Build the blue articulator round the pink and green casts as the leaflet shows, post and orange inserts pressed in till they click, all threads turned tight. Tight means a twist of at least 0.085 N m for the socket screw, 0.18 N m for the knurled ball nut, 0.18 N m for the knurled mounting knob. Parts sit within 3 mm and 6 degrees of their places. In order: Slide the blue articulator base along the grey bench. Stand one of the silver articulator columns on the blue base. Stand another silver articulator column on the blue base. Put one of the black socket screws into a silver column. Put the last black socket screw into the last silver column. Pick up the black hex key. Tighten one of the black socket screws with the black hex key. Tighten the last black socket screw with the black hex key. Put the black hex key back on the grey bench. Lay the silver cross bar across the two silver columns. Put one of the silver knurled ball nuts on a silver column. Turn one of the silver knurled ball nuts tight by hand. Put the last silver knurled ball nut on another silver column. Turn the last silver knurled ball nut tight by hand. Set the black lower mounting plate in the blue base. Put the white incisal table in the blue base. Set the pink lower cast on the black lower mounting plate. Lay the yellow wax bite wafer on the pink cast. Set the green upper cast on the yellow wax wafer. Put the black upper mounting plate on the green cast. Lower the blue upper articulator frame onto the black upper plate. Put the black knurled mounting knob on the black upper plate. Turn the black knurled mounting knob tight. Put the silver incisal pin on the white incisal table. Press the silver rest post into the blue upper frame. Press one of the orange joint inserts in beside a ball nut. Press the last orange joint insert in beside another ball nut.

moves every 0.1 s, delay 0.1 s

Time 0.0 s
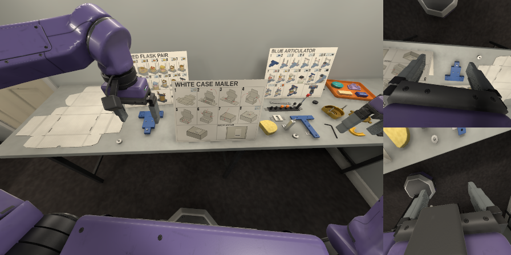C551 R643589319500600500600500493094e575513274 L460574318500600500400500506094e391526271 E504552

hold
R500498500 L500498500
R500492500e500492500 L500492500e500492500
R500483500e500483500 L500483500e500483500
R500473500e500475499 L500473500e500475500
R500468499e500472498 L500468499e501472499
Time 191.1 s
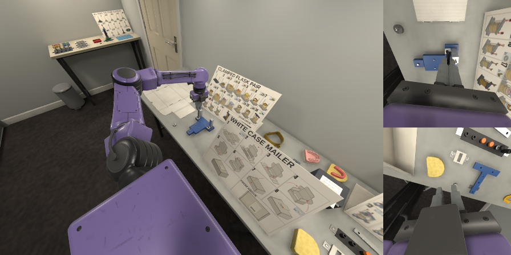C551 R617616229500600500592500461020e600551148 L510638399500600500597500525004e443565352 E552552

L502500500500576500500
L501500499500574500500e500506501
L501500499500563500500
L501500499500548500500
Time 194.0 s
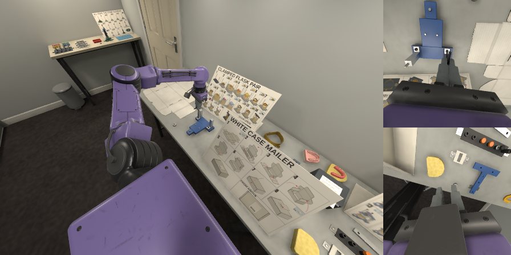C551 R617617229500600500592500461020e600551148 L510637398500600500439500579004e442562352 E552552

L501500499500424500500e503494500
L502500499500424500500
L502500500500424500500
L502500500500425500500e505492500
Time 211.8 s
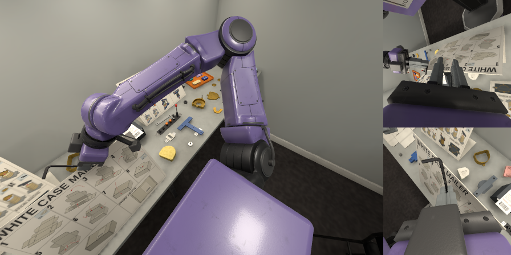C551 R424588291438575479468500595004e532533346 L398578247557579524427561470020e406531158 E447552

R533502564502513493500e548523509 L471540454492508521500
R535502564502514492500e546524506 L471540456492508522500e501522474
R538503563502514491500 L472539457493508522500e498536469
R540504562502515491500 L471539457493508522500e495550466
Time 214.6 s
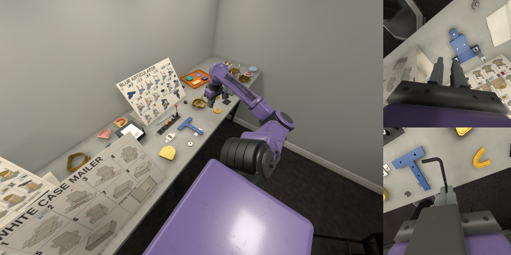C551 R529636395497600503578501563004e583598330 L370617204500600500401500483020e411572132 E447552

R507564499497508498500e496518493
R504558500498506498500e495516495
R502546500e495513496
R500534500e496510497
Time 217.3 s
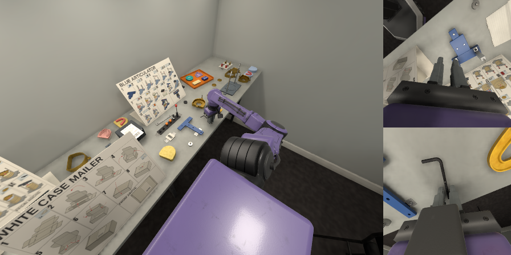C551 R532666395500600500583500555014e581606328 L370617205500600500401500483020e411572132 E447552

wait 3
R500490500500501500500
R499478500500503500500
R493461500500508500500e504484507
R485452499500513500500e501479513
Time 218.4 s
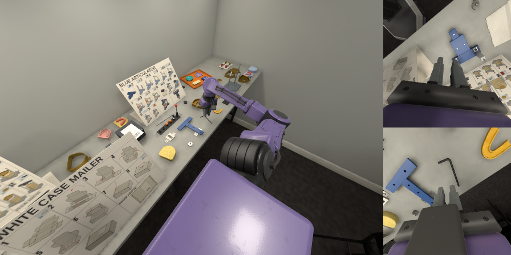C551 R519646395500600500595500532014e579593337 L370617205500600500401500483020e411572132 E447552

R446488500499523500500
R448491500500524500500
R451494500500524501500e457424527
R451495501501524501500e451437521
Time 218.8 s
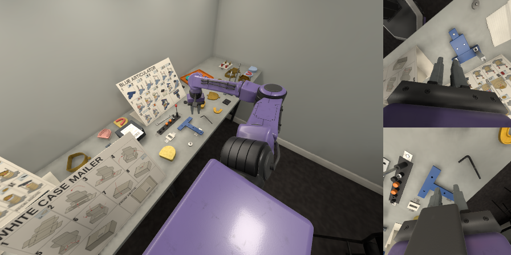C551 R503643395501600499600499509029e571575346 L370617204500600500401500483020e411572132 E447552

R450497500501524501500
R448498500500524501500
R448500500500523501500
R447501500500523502500
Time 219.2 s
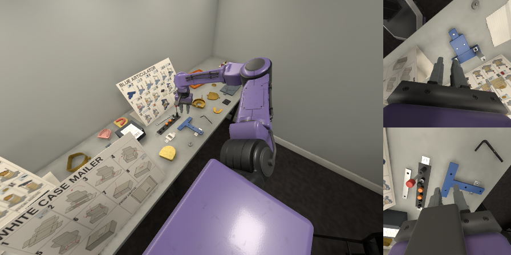C551 R485642395501600499597499477029e549554353 L370617204500600500401500483020e411572132 E447552

R446501500501523502500
R445502500501524501500e445495502
R442504500501524501500
R440508500500523501500
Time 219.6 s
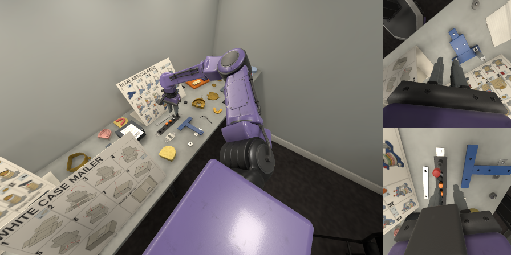C551 R466643394501600500588499452029e530551354 L370617205500600500401500483020e411572132 E447552

R441516500500521501500
R447522500500518501500
R462526500501514501500
R479525500501509501500
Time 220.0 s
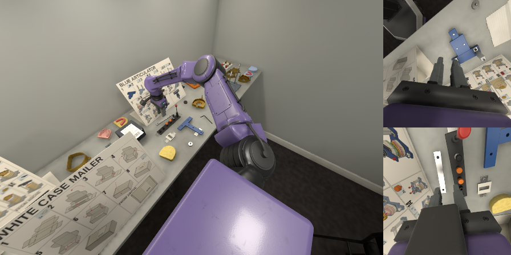C551 R450648394501600499576499435029e514554353 L370617205500600500401500483020e411572132 E447552

R493518501501505501500
hold
hold
hold
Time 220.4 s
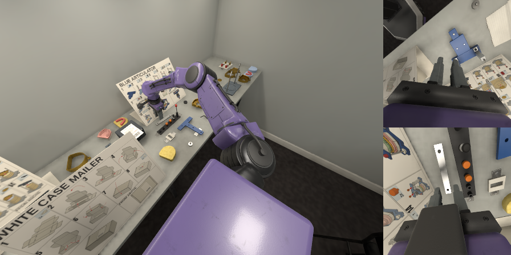C551 R446654394500600500572500430029e507559351 L370616204500600500401500483020e411572132 E447552

hold
R499509500
R499518500
R499527500500499500500e493520501
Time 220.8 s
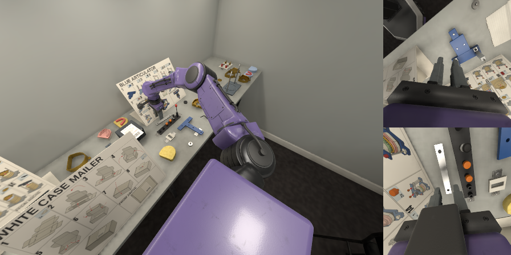C551 R446656394500600500572500430029e506561351 L370617205500600500401500483020e411572132 E447552

R498529500
R498526500
R499520500
R500511500
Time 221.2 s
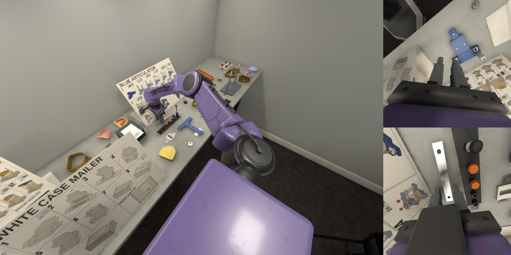C551 R446664394500600500572500431029e505566351 L370617204500600500401500483020e411572132 E447552

hold
hold
hold
R500500500500500500471
hold
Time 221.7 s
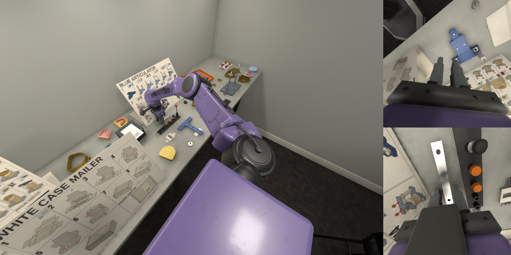C551 R446666394500600500572500431029e504568351 L370617205500600500401500483020e411572132 E447552

hold
hold
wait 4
R500490500500499500500
R501478500500497500500
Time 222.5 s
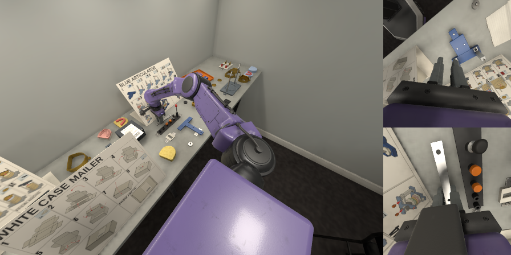C551 R446666394500600500572500431017e504568351 L370617205500600500401500483020e411572132 E447552

R503460499500493500500
R506448496500488500500e524466503
R512440492500484500500e532461503
R518438488500481500500e539462503
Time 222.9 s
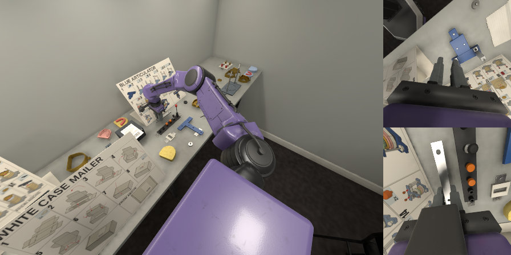C551 R447656394500600500577500436017e508561352 L370617204500600500401500483020e411572132 E447552

R523440485499479499500
R526444483499477499500
R527449481499477499500
R528452481499476499500e546481496
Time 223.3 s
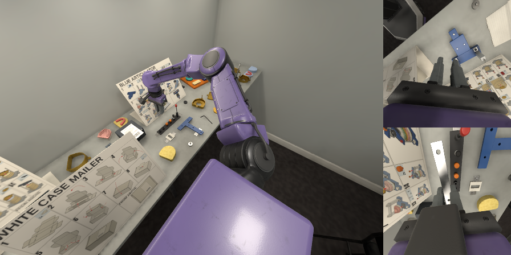C551 R454634389499600501591501459017e525546352 L370617204500600500401500483020e411572132 E447552

R529454480500477499500e544487496
R529455480500477499500e545492495
R530456480500477499500
R530456480499477499500
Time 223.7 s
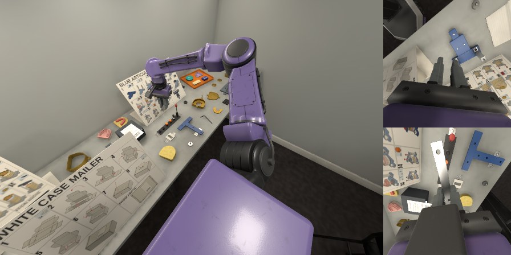C551 R464618382499600501599501484017e541542350 L370617204500600500401500483020e411572132 E447552

R531455479499476499500
R532454478499477499500e541507492
R534453476499477499500e541518494
R536451475499478499500e538528497
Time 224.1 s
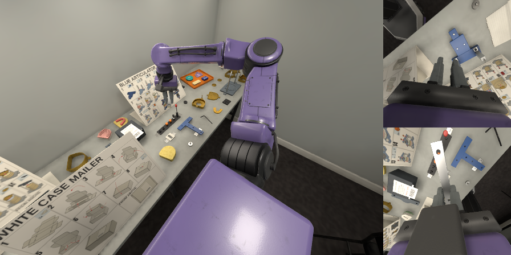C551 R473605376499600500600501508017e552542348 L370617204500600500401500483020e411572132 E447552

R536451476500480499500e530532499
R535454478500482498500e523529499
R529463482500487498500e515521499
R521473487500491498500e509513499
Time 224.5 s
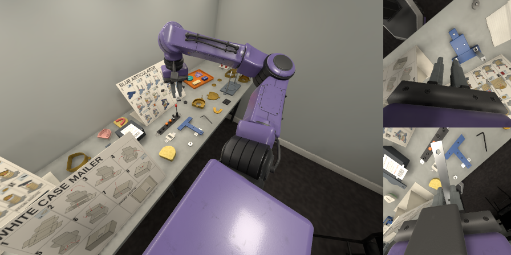C551 R486587367499600500594501534017e565555347 L370616204500600500401500483020e410572132 E447552

R511484493
R505493497
hold
hold
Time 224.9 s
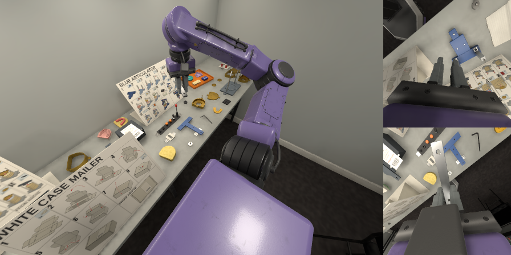C551 R490581365500600500592500539017e566556347 L370616205500600500401500483020e411572132 E447552

hold
B500500502
B500500507
B500500516
B500500526
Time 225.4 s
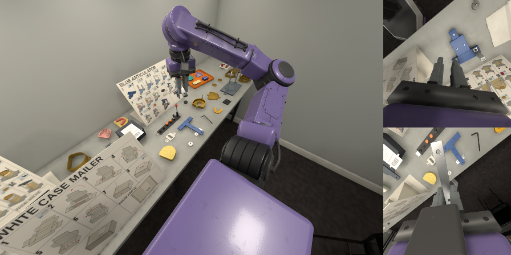C551 R490581365500600500592500539017e565556347 L370616204500600500401500483020e411572131 E447552

R499499499 L500500499 B500500535
L500500498 B500500543
R499499499 B500500550
B500500557
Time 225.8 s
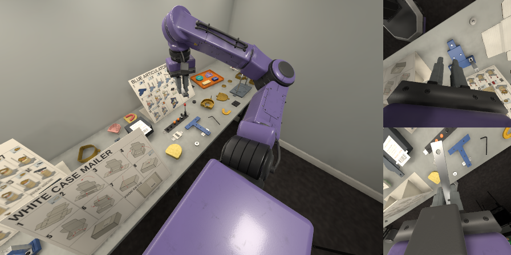C551 R490581365500600500592500539017e564556348 L370616204500600500401500483020e413573130 E447552

R499500500 L500500499 B500500564
B500500570
B500500576
B500500580
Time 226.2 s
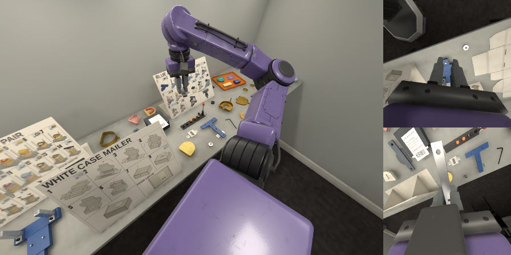C551 R489581365500600500592500539017e563555348 L370616204500600500401500483020e413573129 E447552

R500499499 L500500499 B500500584
B500500587
R500499499500499501500 B500500589
B500500590
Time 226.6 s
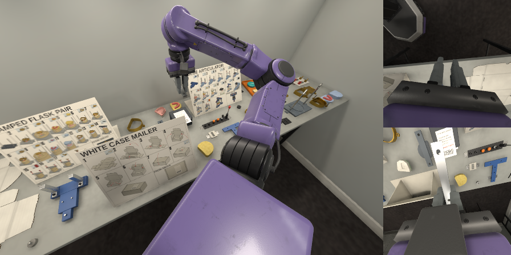C551 R489581365500600500592500539017e562555349 L370616204500600500401500483020e414573128 E447552

B499500590
R500500500 B499500590
B500500588
B500500585
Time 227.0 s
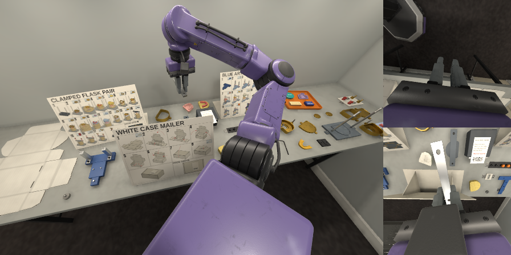C551 R489581365500600500592500540017e562556349 L370616204500600500401500483020e414573128 E447552

B500500582
B500500578
B500500573
B500500566
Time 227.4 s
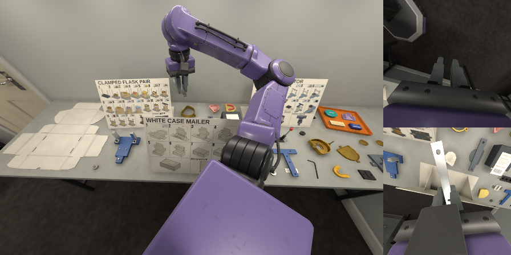C551 R489581365500600500592500539017e563556348 L370616204500600500401500483020e413573129 E447552

R501500500 B500500560
B500500553
L500500501 B500500546
R501500500 B500500537
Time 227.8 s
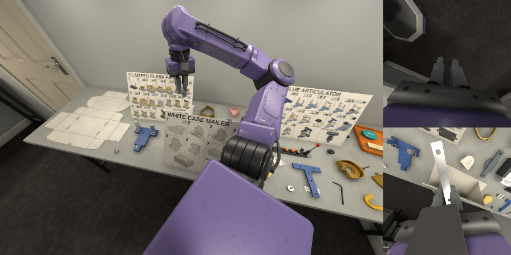C551 R489581365500600500592500539017e565556348 L370617204500600500401500483020e413573130 E447552

L500500501 B500500528
R502500500500501500500 B500500519
B500500511
L501499502
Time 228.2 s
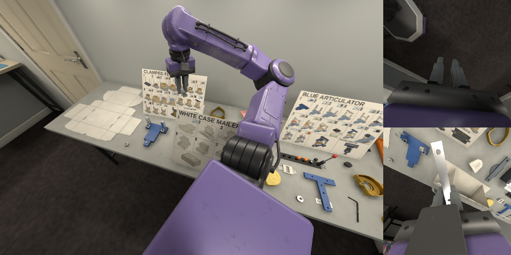C551 R489581365500600500592500539017e566556347 L370617204500600500401500483020e411573132 E447552

hold
hold
L500500500
R500499500
